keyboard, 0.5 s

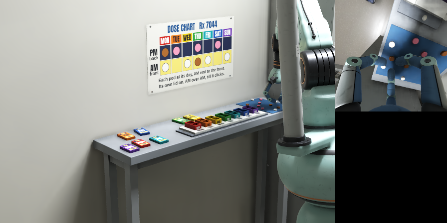R 455 537 1974, 0 100 1, -50 0 87, 23, tips 0 -19 132, 17 9 132, -17 10 133. Base. Camera 1416, 0 28 96, 100 2 0

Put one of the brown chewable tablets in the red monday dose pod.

> f17 w1 x1
